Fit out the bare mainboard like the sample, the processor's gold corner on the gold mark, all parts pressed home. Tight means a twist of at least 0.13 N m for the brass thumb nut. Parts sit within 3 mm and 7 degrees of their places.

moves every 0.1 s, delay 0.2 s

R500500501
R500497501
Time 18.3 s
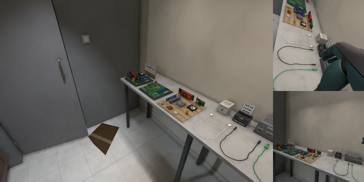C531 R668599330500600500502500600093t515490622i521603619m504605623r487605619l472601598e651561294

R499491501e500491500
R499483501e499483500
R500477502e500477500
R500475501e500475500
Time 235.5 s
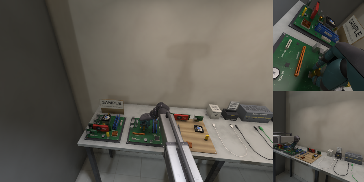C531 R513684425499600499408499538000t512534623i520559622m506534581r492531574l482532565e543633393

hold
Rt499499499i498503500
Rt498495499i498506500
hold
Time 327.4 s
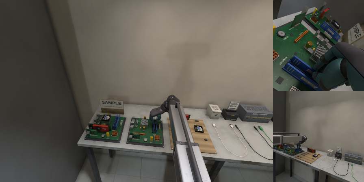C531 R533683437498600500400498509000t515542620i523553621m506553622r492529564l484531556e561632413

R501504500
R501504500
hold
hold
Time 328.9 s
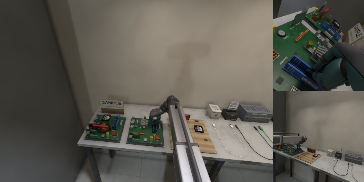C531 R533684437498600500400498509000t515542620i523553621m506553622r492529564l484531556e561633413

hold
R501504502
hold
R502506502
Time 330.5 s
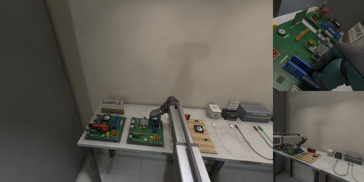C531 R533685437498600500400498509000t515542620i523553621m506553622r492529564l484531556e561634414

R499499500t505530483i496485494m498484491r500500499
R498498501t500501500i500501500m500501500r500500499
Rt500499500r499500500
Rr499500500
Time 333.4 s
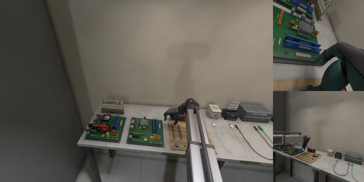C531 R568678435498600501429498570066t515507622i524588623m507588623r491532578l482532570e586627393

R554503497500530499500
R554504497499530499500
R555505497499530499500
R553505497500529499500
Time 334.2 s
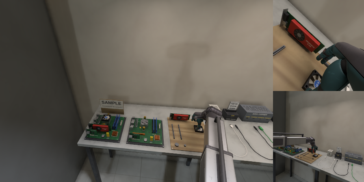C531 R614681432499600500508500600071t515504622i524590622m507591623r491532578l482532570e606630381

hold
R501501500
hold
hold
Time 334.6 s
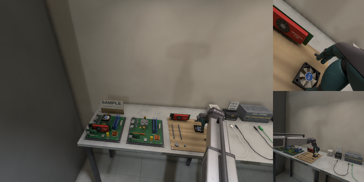C531 R619682432499600501516500599071t515504622i524590622m507591623r491532578l482532570e608631381

R500500501
hold
R499500501
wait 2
R500500501
hold
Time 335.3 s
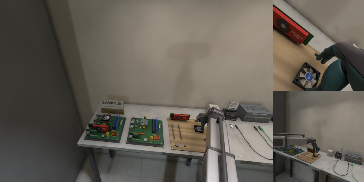C531 R618682432500600500516500599071t515504622i524590622m507591623r491532578l482532570e608631381

R500501501
R500505500
R500509500
R500511500
R500513500499501499500
R500513500
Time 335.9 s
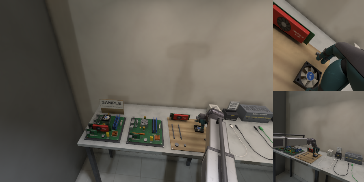C531 R618685432500600501516500599071t515504622i524590622m507591623r491532578l482532570e608634381

R500512501500500500500
R500508501
R500505500
hold
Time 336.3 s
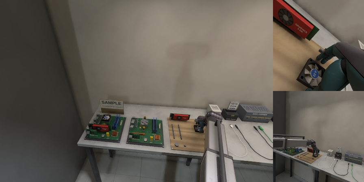C531 R619690432500600500517500599071t515504622i524590622m507591623r491532578l482532570e608638381

hold
hold
Rt500503500i500492501m500497500
Rt500505500i500490501m500495500
Rm500495500
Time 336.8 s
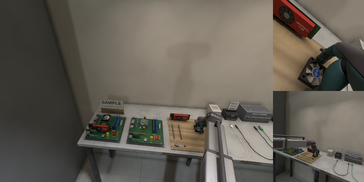C531 R618691432500600500517500599070t515505622i524589623m507590623r491532578l482532570e608638381

Rt500503500m500495500
Rt500502500i500498500m500495500
Rt500498500i500502500m500495500
Rm500495500
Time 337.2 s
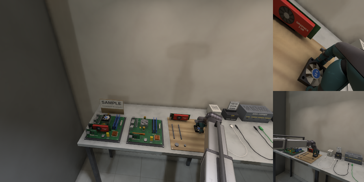C531 R618691432500600500517500599059t515509622i524582623m506583623r491532578l482532570e608638381

Rm500495500
Rt501512499i499496500m500496499r500499498l500500499
Rt501526497i499490500m500491498r500499496l501500497
Rt502535492i499484499m499485496l502499496
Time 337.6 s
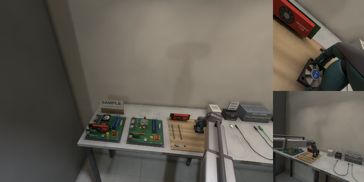C531 R618691432500600500517500599056t515509622i524581623m506580623r491531578l482532570e608638381

Rt502531493m499482496r500499496l502499496
Rt502531492i499484498m499481495r500499496l502499496
Rr500499496l501499496
Rr500499496l501499496
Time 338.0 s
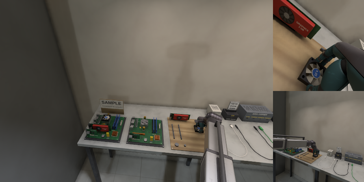C531 R618691432500600500517500599054t515512622i524581623m506581623r492530574l483531565e608638381

Rr500499496l501500497
Rr500499496l501500497
R500499501t501531492r500499496
R499495501
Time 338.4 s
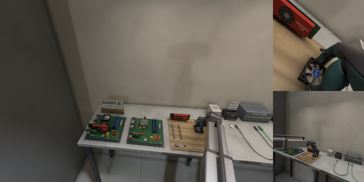C531 R618691432500600500517500599054t515512622i524581623m506581623r492529570l484530560e608638381

R492491501500503500500r500500496l500501499
R480489502500508500500
R468488504500514500500
R457488504500519500500r500500496l500501499
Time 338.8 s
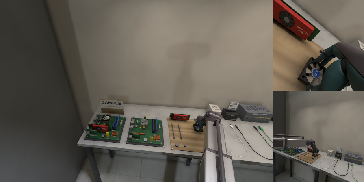C531 R614688432500600500522500598054t515512623i524581623m506581623r492529566l484530558e602635381

R450489504500521500500
R447490505500522500500
R447490506500522500500
R448491506500522500500
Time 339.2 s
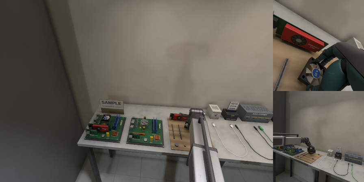C531 R593683434500600500551500586054t515512623i524581623m506581623r492529564l483531556e577631383

R448492505499522500500
R447492505499522500500
R448493505500522500500
R448493505500523501500
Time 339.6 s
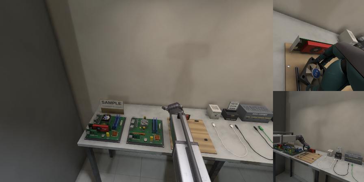C531 R569679436501600500576499564054t515512623i524581623m506581623r492529564l483531556e551628390

R447493506500523501500
R447494506499522500500
R447496505499522500500
R447497505499522501500
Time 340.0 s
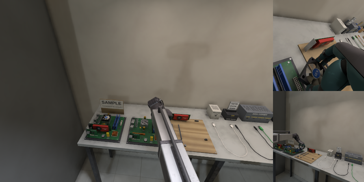C531 R543675437501600501595499530054t515512623i524581623m506581623r492529564l483531556e525625399

R449498505499521501500
R451500505499521501500
R460502505499518501500
R474505504499512501500
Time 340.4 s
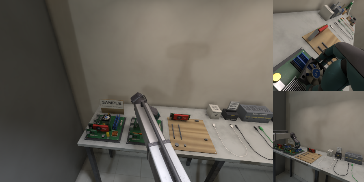C531 R523674439501600501600499502054t515512623i524581623m506581623r492529564l483531556e502624410

R487506502500506502500
R496504501
hold
hold
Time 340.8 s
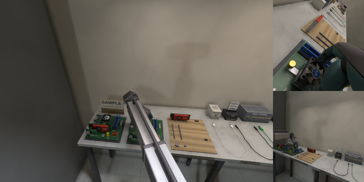C531 R515676439500600501599500490054t515512623i524581623m506581623r492529564l483531556e496626414

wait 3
R502499499
hold
R502500500
Rt500531491m500481495
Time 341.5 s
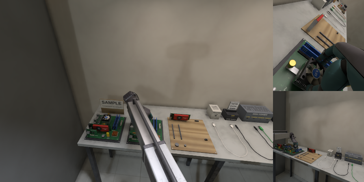C531 R515676439500600501600500490054t515512623i524581623m506581623r492529564l483531556e496626414

hold
R501500501499500500500
R501502501499500501500
R501503501
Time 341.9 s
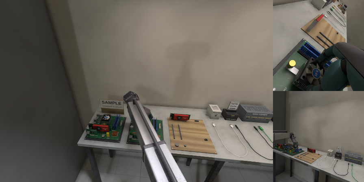C531 R515676439500600500600500490054t514512622i524581623m507581623r492529564l483531556e496626415

R501503501
R501503501
R501504500
R501504500t503531492i498484499m499480495
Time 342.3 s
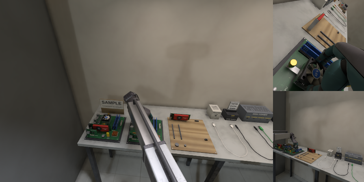C531 R515678440499600500600501490054t514512622i524581623m507581623r492529564l483531556e496627415

R501504500
hold
R501501501
hold
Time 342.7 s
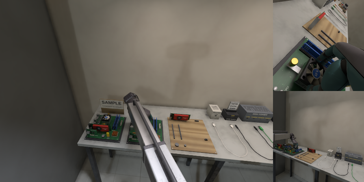C531 R515679440499600500600501490054t514512623i523581623m506581623r492529564l483531556e496628415

hold
R501503500
R501506500t504538488i498480498m499477494
R501508501t504539487i498479497m499476493
R501510501
R501512501t504539487
R501514501t504540486i499480497m500478494
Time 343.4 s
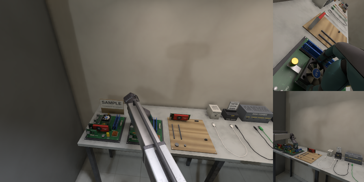C531 R515680440499600500600501490053t514512622i523581623m506581623r492529564l483531556e496629415

R501514501
hold
R502506501
R502500501
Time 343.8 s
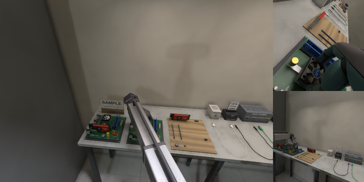C531 R515680440499600500599501490053t515513622i524581623m507581623r492529564l483531556e496630416

R502500501
R502500501500499500500
hold
hold
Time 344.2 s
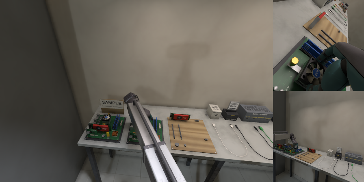C531 R515680440499600500600501490053t515513623i524581623m507581623r492529564l483531556e496628415

R502500501t502522496i499490500m499489498r500500499
R502499501t499500500i500501500m500501500r500500501
Rt500499500r499500500
Rr500500499
Rt500501500i500501500m500501500r500500499
Rt501500500r501500500l500500501
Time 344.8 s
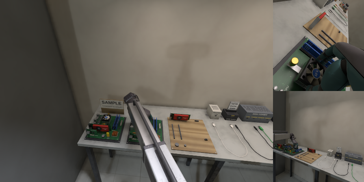C531 R515680440499600500600501491059t514509623i524583623m507583623r493529564l483531556e497628415

Rt501497499i500505500m500505500r500500501
Rt501494499i500506500m500507500r499501507l500500506
Rt500496499m500505500r499501506l500500509
Rt500499500m500502500l500499508
R501497500r500501503l499501507
R501493500t500501500r500501503
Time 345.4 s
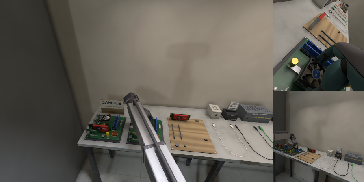C531 R515680440499600500600501491070t515505622i524589623m507589623r492530571l483531563e496628415

R501492500r500501503l500502504
R501492500r499501503
R501494500r499501503l500501502
hold
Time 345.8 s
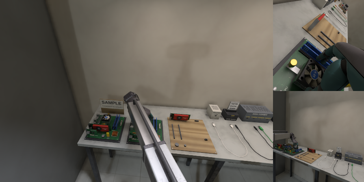C531 R515676440499600500600501491068t515506622i524589623m507589623r492531576l482532568e496625415

Rr500500501
Rl501500501
Ri500498500m500499500l501500501
R503497501500499500500t500504500i500495500m500496500
R507492502500496500500t500507500i500492500m500492500
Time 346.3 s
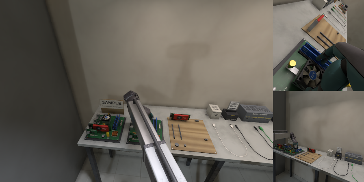C531 R515676439499600500600501491068t515506622i524589623m507589623r491532578l482533570e496625415

R519489504500488500500t500510500i500490500m500490500
R532488507500478500500t500509500i500489500m500489500
R542489510500472500500t500507500i500489500m500489500
R547492511500469500500t500505500i500495500m500495500
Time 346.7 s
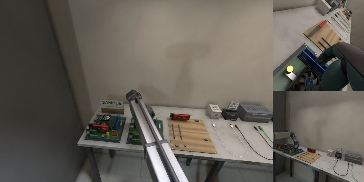C531 R523671441499600499600501510048t515515622i524577623m507578623r491532578l482533570e504621411

R548495511501467500500t500505500i500496500m500495500
R548496511501467500500t500506500i500497500
R548497511501467500500t500497500i500499500m500499500
R549498511501467500500t501510497i499492499m499492498r500499498l501499499
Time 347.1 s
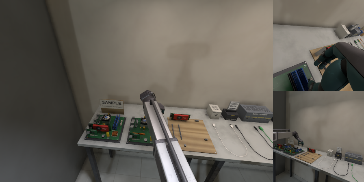C531 R546669447500600498580501561032t515523622i524570623m507570623r491532578l482533570e527619404

R549499511501467500500t500502500i500499500m500499500r500500499l500500501
R549500511502467501500t500504500i500499500m500499500l500500501
R547502511502468501500t501515496i500493499m500493498r500499497l501500499
R545503510501470501500t499500500i500502500m500501500r500500501l501500501
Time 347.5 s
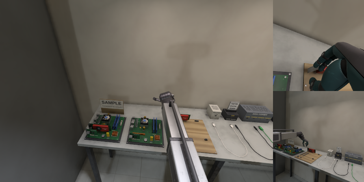C531 R567668452500600499540501591026t516526621i523567623m506567622r491531578l482532570e554619401

R535505508501477500500t499497501m500503501r500500501
R523507506501485500500
R511505503501492501500
R503502501r500500499
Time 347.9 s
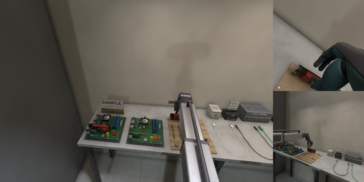C531 R579670455501600500512500599026t515527622i523569623m506568623r491531579l482532571e575621403

R501501500500500500500
hold
hold
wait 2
R499500500
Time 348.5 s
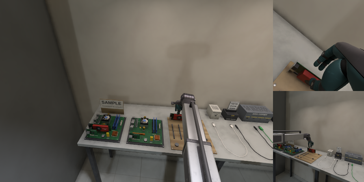C531 R580671456500600500510500600027t515526622i523569623m506569623r491531578l482532571e577621403

hold
hold
R500504500
R500509500
R500512501
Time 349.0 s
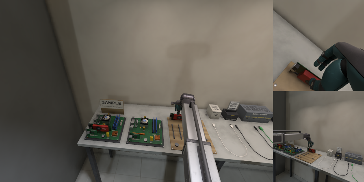C531 R580672455500600500510500600027t515526622i523569623m506569623r491531578l482532571e577622402

R500513501
R499513500
R500511500
R500507501
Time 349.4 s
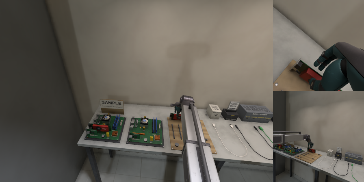C531 R579677455500600500510500600027t515526622i523569623m506569623r491531578l482532571e577627403

R500504501
R500502500
R501501500
hold
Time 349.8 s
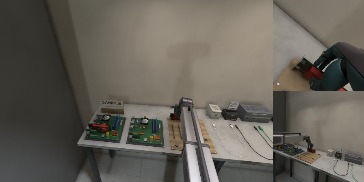C531 R579680456500600500510500600027t515526622i523569623m506569623r491531578l482532571e576629403

hold
R500500500t500502500m500498500
Rt500505500i500497500m500495500
Rm500495500
Rt500504500i500497500m500495500
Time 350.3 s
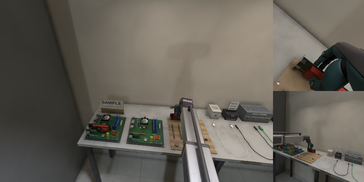C531 R579680456500600500510500600022t515529622i523568623m506565623r491531578l482532571e577629403

Rt500504500i500497500m500495500
Rt500504500i500497500m500495500
Rt500504500i500496500m500500499
Rt500499500i500496500m500500499
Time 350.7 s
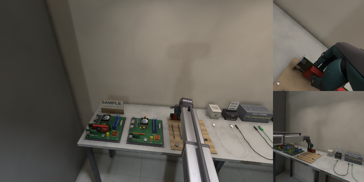C531 R579680456500600500510500600015t515533622i523564623m506562624r491531578l482532571e577629403

Ri500496499
Rt501511496i500496499m500493498
Rt505533483i498484495m499482492r500499496l501500498
Rt509548466i496473489m498473484l501499496
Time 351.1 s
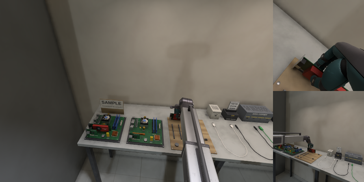C531 R579680456500600500510500600013t515534622i524562623m506562623r491531578l482532571e577629403

Rt510550459i495469486m497470481r500499496l502499496
Rm497470480r500499496l502499496
Ri496468485r500499496l502500496
Rm497469480r500499496l501499496
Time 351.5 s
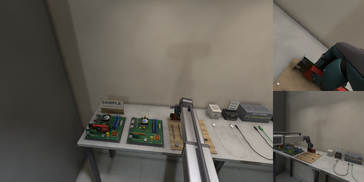C531 R579680456500600500510500600009t515537621i523561622m507561623r492530574l483531566e577629402

Rr500499496l501499496
R500499500r500499496l500500497
R500495500r500499496
R500491500r500499496l500501498
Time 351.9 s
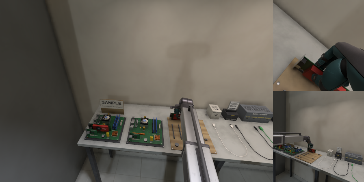C531 R579680456500600500510500600009t515537621i523561622m507561623r492529570l484530561e577629402

R497487498r500500496
R492484496
R481483490t510548460r500500497l500501499
R469482484
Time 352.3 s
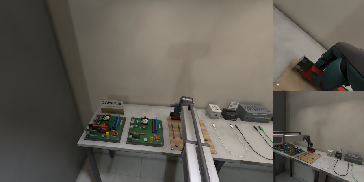C531 R578675455500600500510500599009t515537621i523561622m507561623r492529566l483531558e575624401

R460482480
R456485478r500501497l501500500
R454487477
R454488478
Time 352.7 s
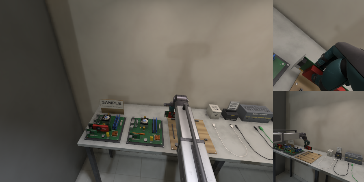C531 R559667445500600500510500599009t515537621i523561622m507561623r492529564l483531557e561618393

R455490478
R455491477
R454492476
R454495477
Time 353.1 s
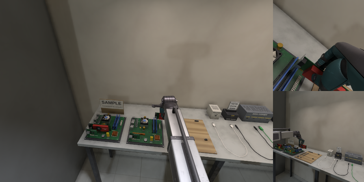C531 R538662434500600501510499599009t515537621i523561622m507561623r492529564l483531556e543615382

R453498477
R454500477
R454504477
R456509478
